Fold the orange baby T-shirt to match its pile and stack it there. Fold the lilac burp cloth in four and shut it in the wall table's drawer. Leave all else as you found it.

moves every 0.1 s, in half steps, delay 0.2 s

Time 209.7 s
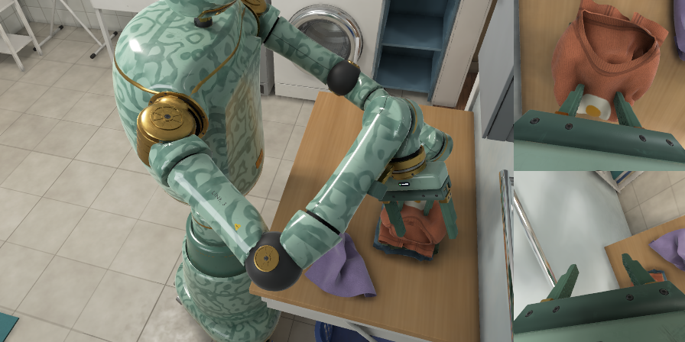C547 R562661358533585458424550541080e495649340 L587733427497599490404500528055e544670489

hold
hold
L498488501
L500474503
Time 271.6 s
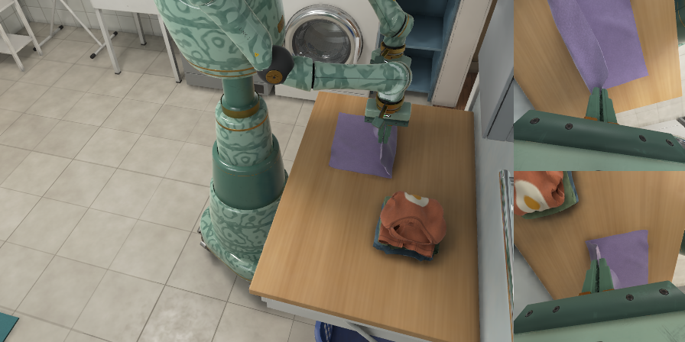C547 R571713473503600504404502528003e496647472 L582713526497599490438507578002e553626589

R461534512503498508500 L457536513505508506500
R464534513503498508500 L461536512505508504500
R466534511502498509500 L464536513505508504500
R469534512e492504496 L467534510505506504500
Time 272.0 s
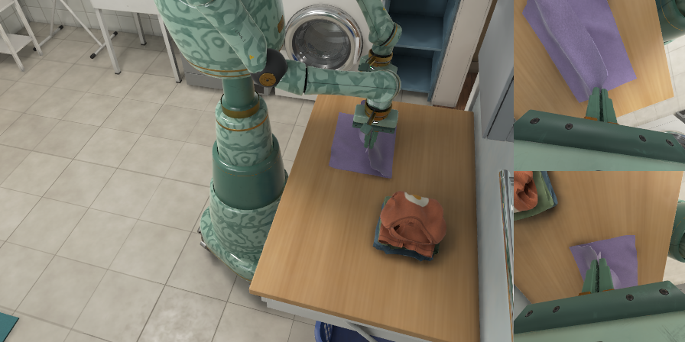C547 R563721475497600507404495527003e493649474 L573721529492599494443501582002e550630589

R473534511501500504500e492504493 L469534509505506504500
R475532507502498506500 L473532508504504502500
R478530507502498506500 L476532508504504502500
R481526508 L479528506504504502500
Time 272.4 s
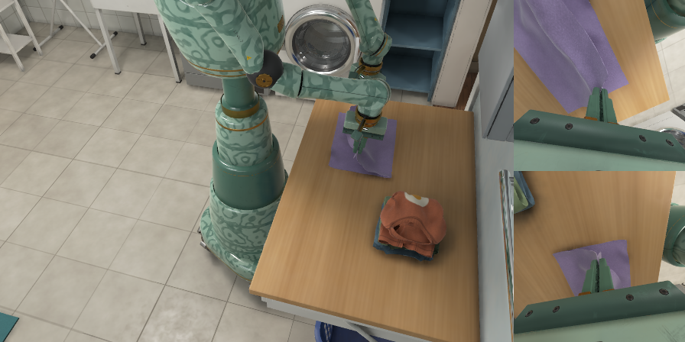C547 R557728478492599508404491526003e492649473 L567728531490599498447496585002e547633586

R482524506502500503500e499500498 L482524506
R484524505502498503500e504500495 L484524505503502500500
R486522505 L485522504504502502500
R492512503500500503500 L491512502
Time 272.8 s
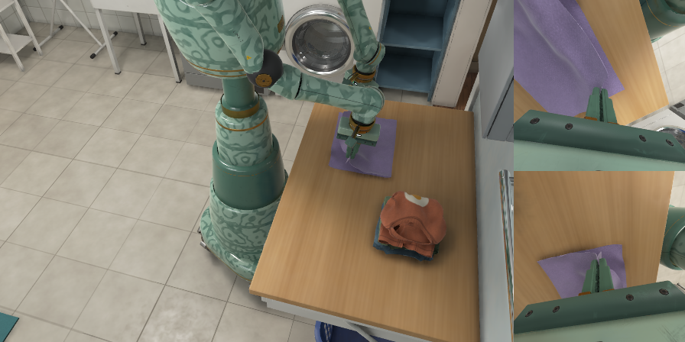C547 R553734479489599509404487525003e492649473 L562734533488599500449494586002e544636584

R496502501 L497504502500502500500
R500498500500500500500
hold
R498500501
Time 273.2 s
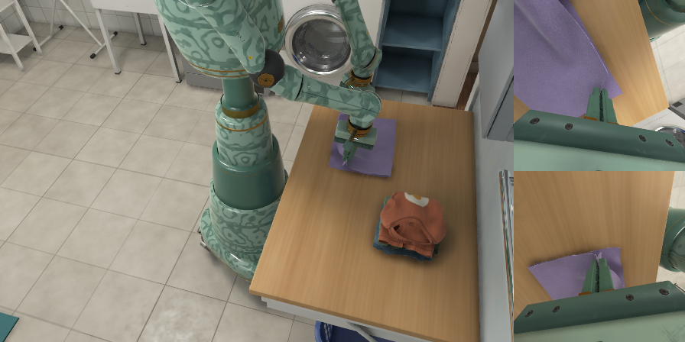C547 R551736480488599509404486524003e493649474 L561737533488599502450493586002e544637583

R496504501 L496504501
R491510502499500498500 L491510505502500499500
R488514501e492504496 L489514506
R490516503498500497500e495502496 L489516506500502497500
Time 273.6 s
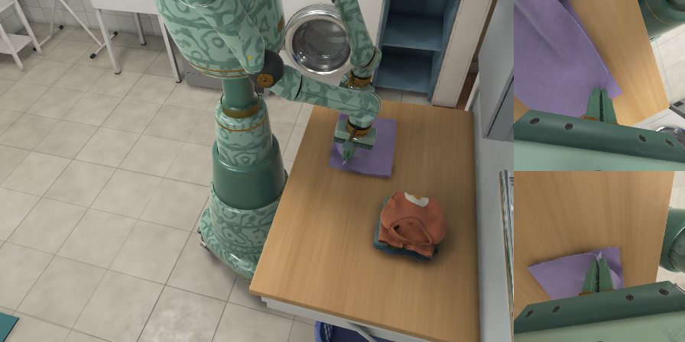C547 R551737480488599509404486524003e492649474 L560738533488599502450492586002e543637583

R491520502496500498500e499500498 L491518505502502496500
R494522502498500497500 L492520503502502496500
R497522500495500494500 L497522502501502492500
R500520500493500491500e493502501 L500520500499502488500
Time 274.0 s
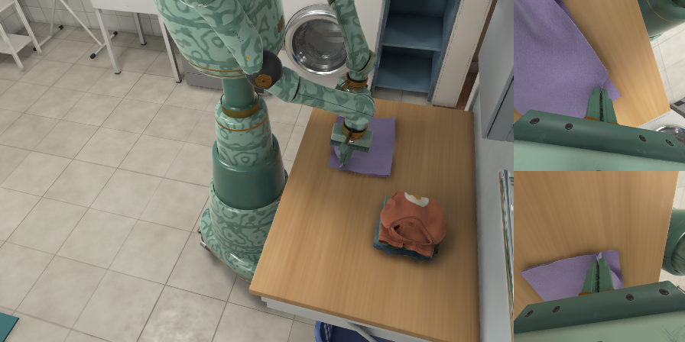C547 R549741480490599507404488524003e492649474 L558741534490599503451492587002e541639581

R502516499493500491500e495502496 L500516497499502488500
R502514499494500492500e498502497 L502512496498502491500
R503508500496500495500e497500500
Re497500500 L500502500
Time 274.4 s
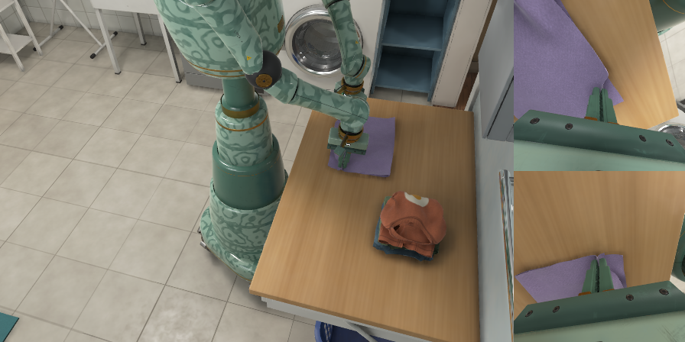C547 R549745480495600502403495525003e491650474 L558745534497600503452496588002e539640580

L501500502499500498500
hold
hold
R496500501499500498507 L497500502500500500510
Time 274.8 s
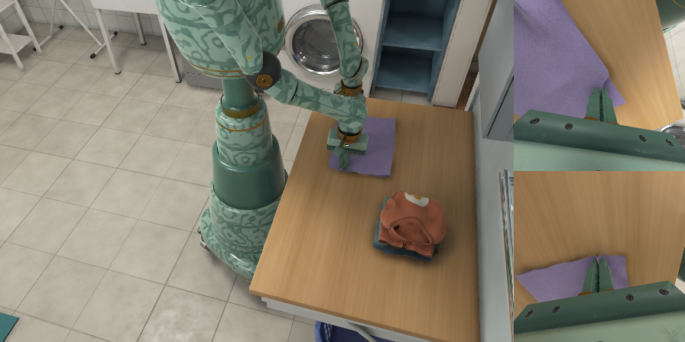C547 R549746480497600501403497525003e491650474 L559746534499600502452498588002e539641580

R491500502499500498514 L495500506500500500513
R490500503 L495500509
R491500502499500498507 L496500508499500498507
R491500502 L495500506
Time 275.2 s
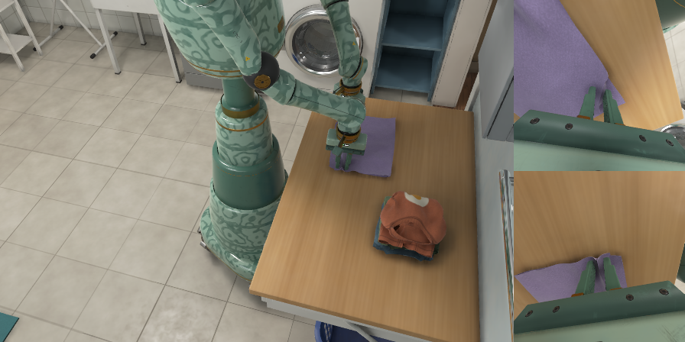C547 R548746480498600501403498525017e489651474 L558746535499600502452498588015e539641582

R491500502500500497507 L495500506500500500507
R490500503 L496498508
R488500501499500498507 L496498508499500498507
R491500502 L496500508
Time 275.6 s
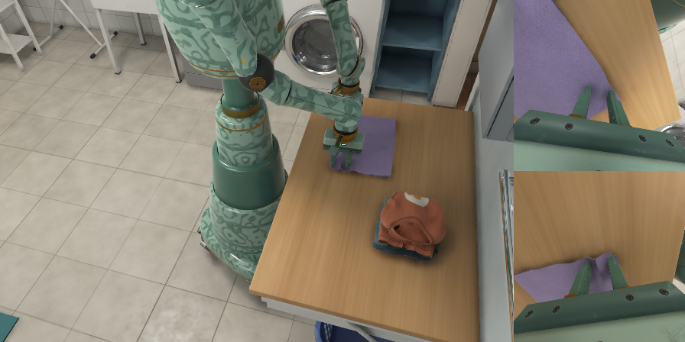C547 R547746481499600501403499525031e485652474 L557746536499600501452498588029e539641584

R491500502e489504493 L496500508
Re493502491
hold
R500500500502500499500
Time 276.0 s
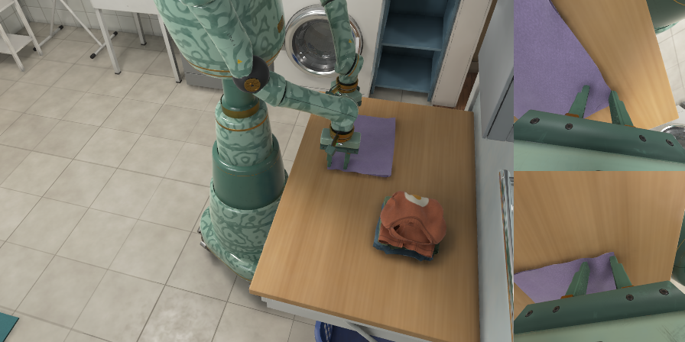C547 R545746481500600500403500525038e483653473 L557746538500600501452499588036e539641586

hold
hold
R501486502500498500500 L499486498498494501500
R503472500500494500500e487502503 L500472497498486501500
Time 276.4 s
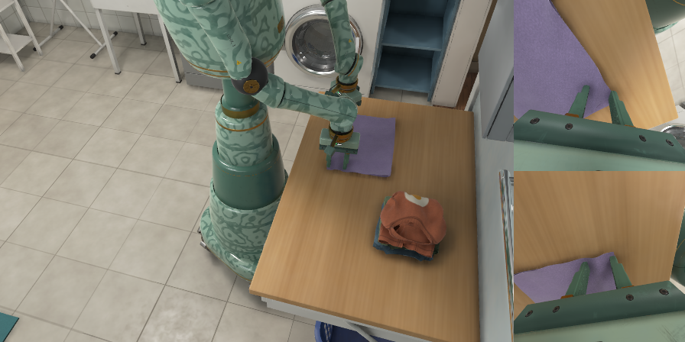C547 R545746481500600500403500525038e483653473 L557746538500600501452499588036e539641586

R504466499500492500500e486502505 L502466499500482500500
R504466499498492501500e488502504 L500466497500482500500
R506466498498490501500e490504503 L500466497500482500500
R508468497500490500500e492502499 L502466496498480501500e516486518
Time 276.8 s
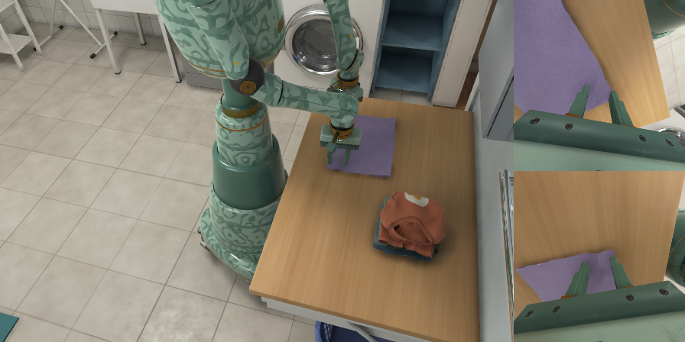C547 R545740481500600500402500521038e480654474 L557741538500600500444500583036e541639590

R508470497500490500500e496500498 L502470496498478501500
R509472498500488500500e500498500 L499472496498476501500
R510472497500486500500e502500503 L499472493500476500500
R510470497500484500500e503500500 L499470493500476500500
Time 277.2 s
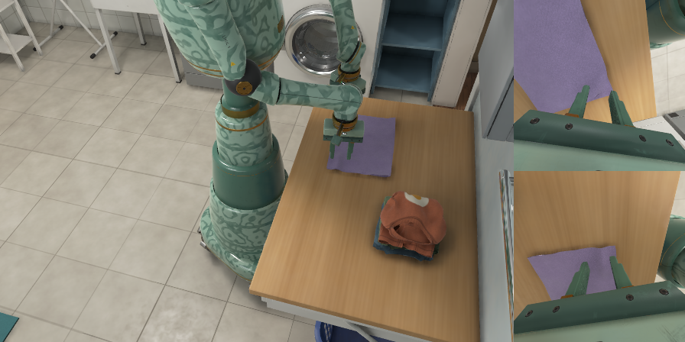C547 R547734481500600500401500513038e478654473 L557734537500600499432500573036e544636594

R513468497501484502500e504500499 L500468490498474501500
R515466496501484502500e508498497 L500466487498470501500
R515466496500482500500e507498499 L500466487500468500500
R515466496500482500500e508496504 L499464486500468500500
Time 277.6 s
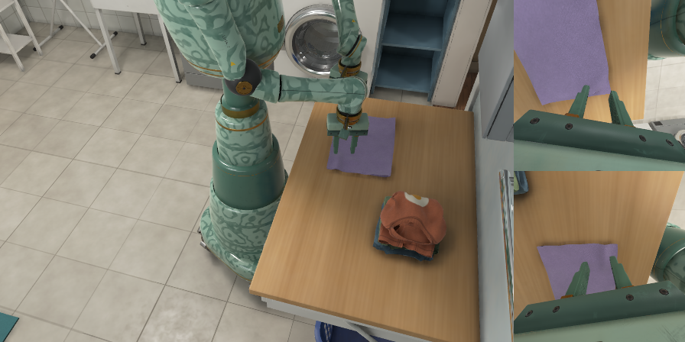C547 R550727480500600500400500502038e479654473 L557727535500600498419501559036e545635596

R518464497503482500500e512496499 L498464484498468501500
R519462495503480500500e515496496 L497464482498466501500
R519464495500480500500 L498464481498466501500
R520464497501480502497 L498464478500466500500
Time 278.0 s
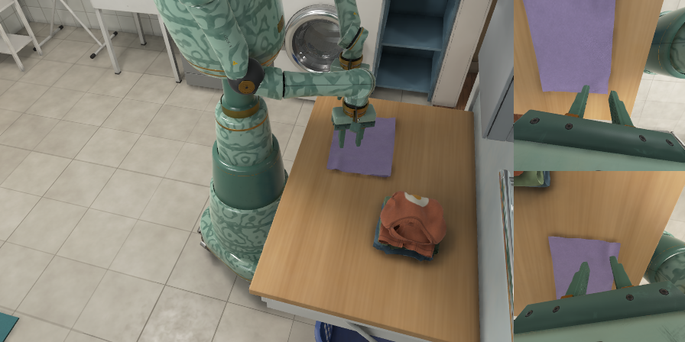C547 R553720479500600501401500489038e481653473 L557720532500600497407501538036e546634597

R522464496501480502497e523492490 L497464477500464500500
R524466494501478502500e524492499 L496466472498464501497
R524468494500478500500 L496468472498464501500
R525470496501480502500 L496468472498464501500
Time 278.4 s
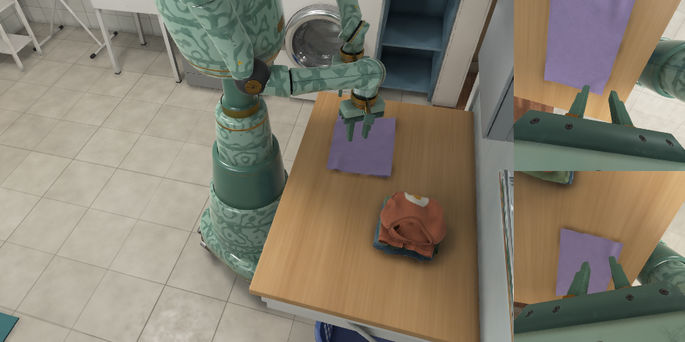C547 R557712478499600502404499474035e486652472 L557712527501600497401502513036e547633595

R526472495503480500500e528488494 L495470471498464501500
R526474495503480500500e527488502 L494474469500466500500
R525476496500482500500e526488500 L494478469500468500500
R525478496500482500500 L495480471498468501500
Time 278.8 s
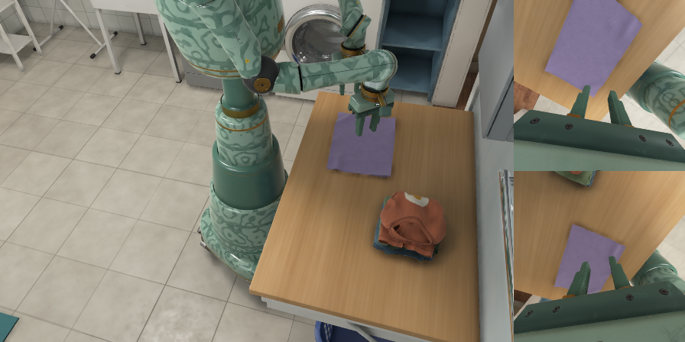C547 R563706477498600503409499459035e492650470 L556706521501600496401501486033e548633591

R525480496500482500500 L495480471498468501500
R525484493502482499500 L495482471500470500500
R524486494503484500500 L494486469500472500500
R524488494501486502500e525484503 L495488471498474501500
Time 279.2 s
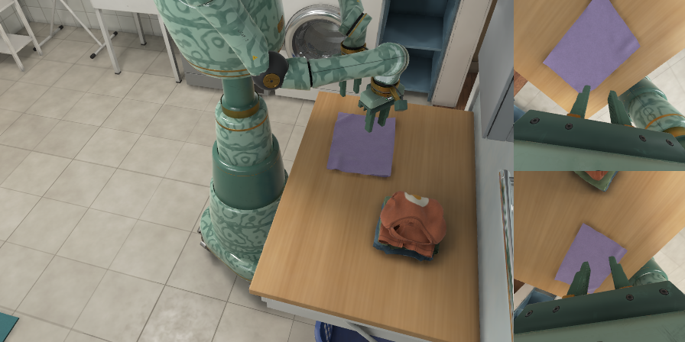C547 R568702476498600502415499447035e497647469 L555702515502600496407501464033e548633586

R522490496500486500500e525484509 L495490471498476501500
R522492498500486500497e521486507 L495492474500476500500
R520492497502488499500e520486502 L494494476500478500500
R519494495502488499500 L496494475499480498500
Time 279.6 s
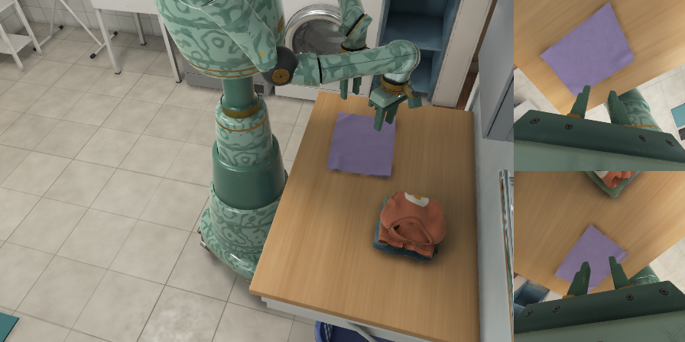C547 R573700475497600503421499438035e503643469 L554700508502600496415500447033e547633581

R518496497500488500500 L497494477499482498500
R519496498500490500500 L494496476498482501500
R519496498500490500500 L494498476498482501500
R515498496500490500500 L494498479500484500500
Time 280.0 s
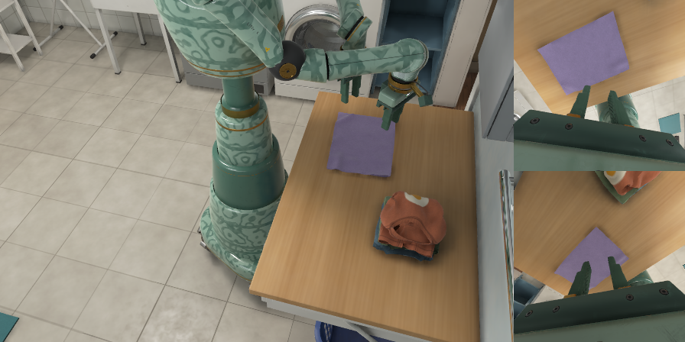C547 R577699474496600503427499431032e507640470 L553699503504600496424500435033e546634576

R508500497 L496498488500490500500
hold
hold
hold
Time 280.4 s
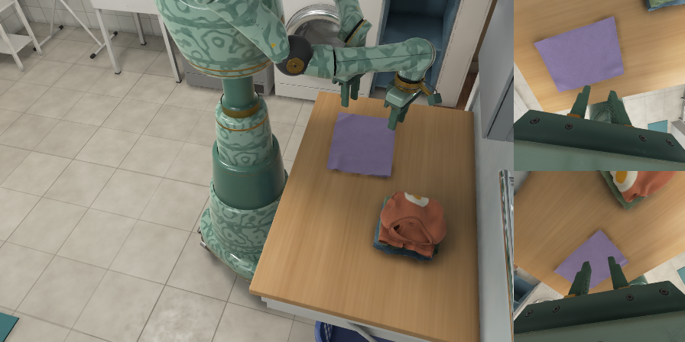C547 R580699474496600503431499428032e509638469 L552698500503600496431500428033e545634573

R500498500
B500500501
B500500508
B500500522
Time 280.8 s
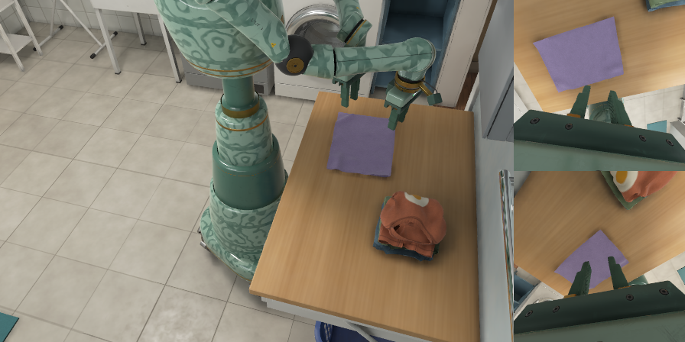C547 R580698474496600503431499428032e509638469 L552698500503600496431499428033e545634573

B500500537
R500500503 B501500550
B501500561
B501500569
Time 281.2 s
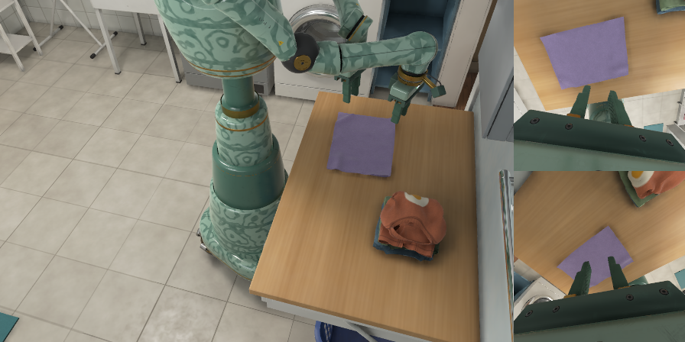C547 R585698485496600503439499421032e515638474 L555698508504600496438500421033e540634580

B501500574
B501500572
B501500568
B501500560
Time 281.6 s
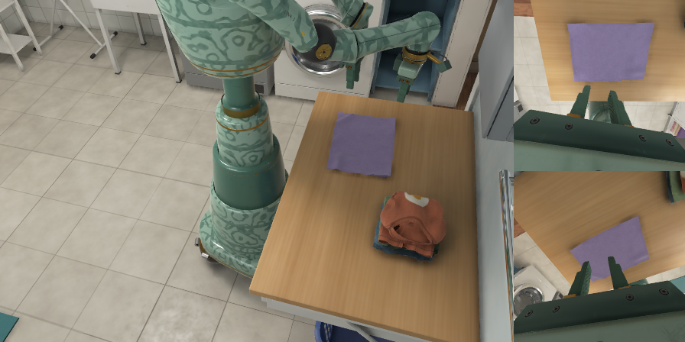C547 R592698510495600502456499410032e526638484 L558698526504600497456499410033e529634594

B500500550
B500500537
B500500520
hold
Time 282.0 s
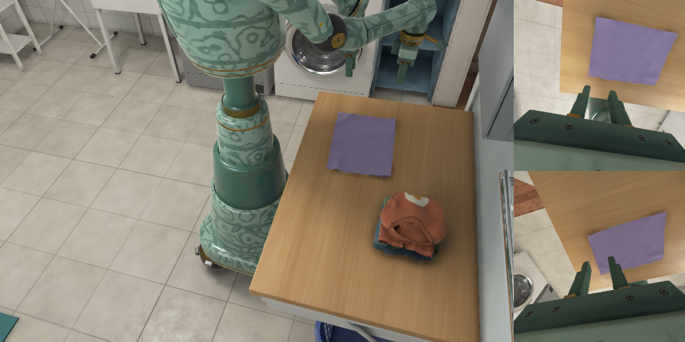C547 R594698528495600501470499405032e533638493 L558698540505600498470499405033e519634602

hold
hold
hold
hold
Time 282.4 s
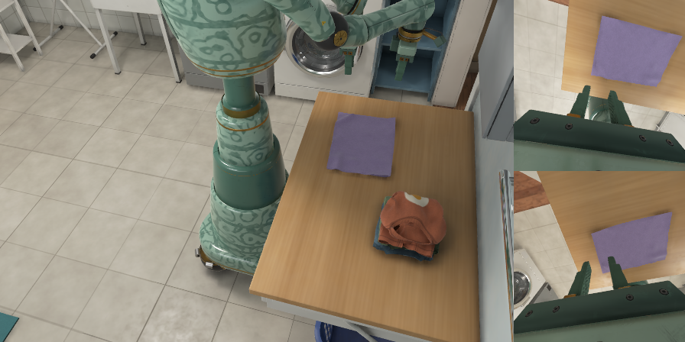C547 R594698530495600501471499404032e533638494 L558698540505600498471499404033e518634603

R500502500 L500502500
R500512500e500514500 L500512500e497516500
R500528500e500530500 L499528498e496536498
R497542500e500544500 L497542500e494548499
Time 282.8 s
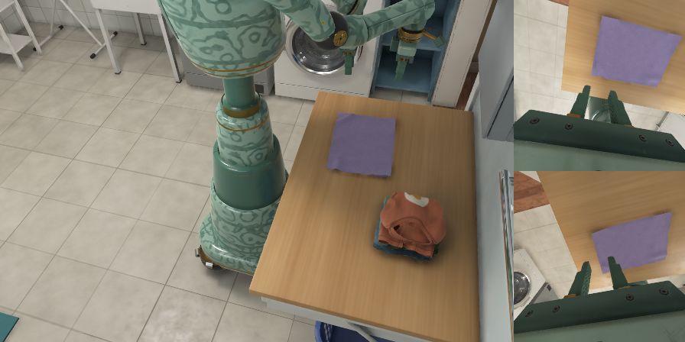C547 R594699530495600501471499404032e533639494 L558700540505600498471499404033e518635602

R500550500e500544503 L500552500e495552496
R500550500e501544502 L500550500e495550496
R498544501e500544500 L500544500e497548500
R497540500e500544500 L500540500e498546501
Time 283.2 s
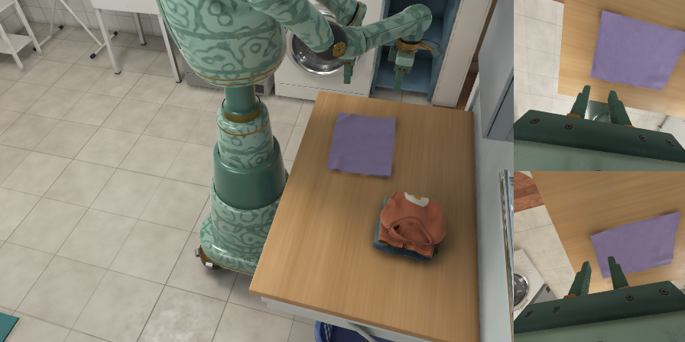C547 R594710530495600501471499404032e533648494 L557710540505600498471499404033e517646602

R499540498e500544500 L498540501e498546501
R500540500e502544499 L497540500e498546501
R500540500e502544499 L500538500e500546500
R500540500e502544499 L500540500e500546500
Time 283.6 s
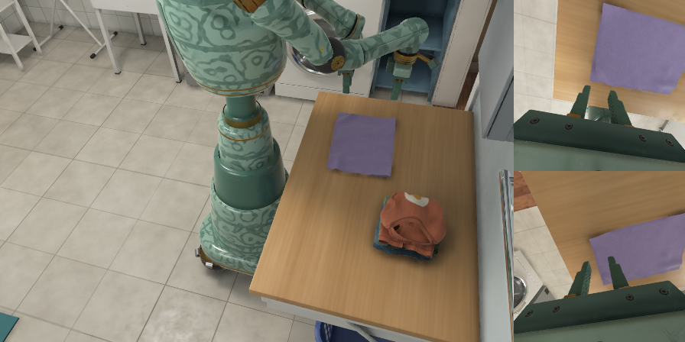C547 R594719529495600501471499404032e533658494 L557719540505600498471499404033e516655602

R500540500e502546499 L499540498e500546500
R500538500e502546499 L500540500e500548500
R500536500e502548496 L500538500e498548501
R500528500e502548493 L500528500e501546504
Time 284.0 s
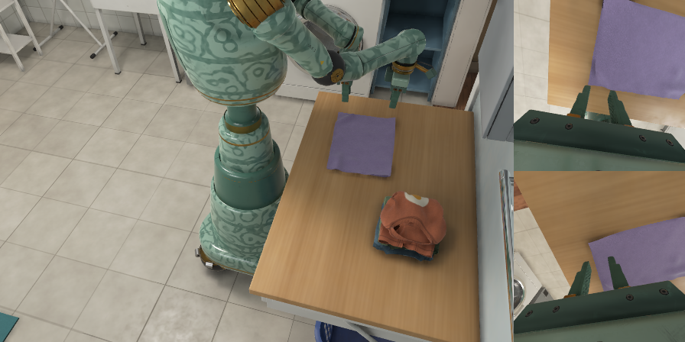C547 R594727530495600501471499404032e533667494 L558727540505600498471499404033e516665602

Re502530496 Le500530503
L500502500
hold
hold
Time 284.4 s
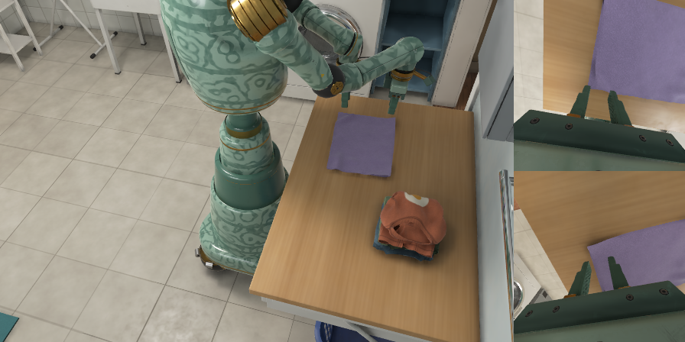C547 R594731530495600501471499404032e533674493 L558731540505600498471499404033e516671602

hold
R500512500 L499512498
R499526498500500497500 L498524497500500503500
R498536497499498496500 L495536496499498506500
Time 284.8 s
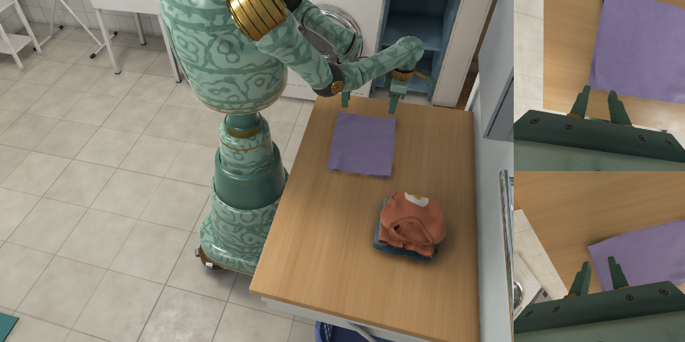C547 R594732530495600501471499404032e533673493 L558732540505600498471500404033e516671602

R498540497499498496500 L498540497
R498542497499500496500 L498544497500500503500
R499540498499500496500 L496542498498500504500
R499534498 L497536500498500504500
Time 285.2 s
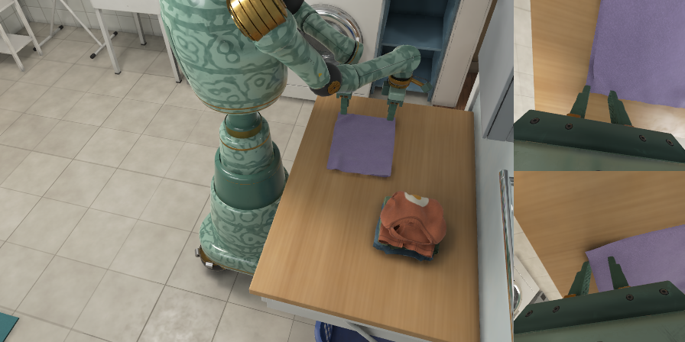C547 R594740529498600500472500404032e531674495 L557740540501600498472498404033e515673598

R499526498500500497500 L499528498
R499514498 L499516498
L497504500500500500500
hold
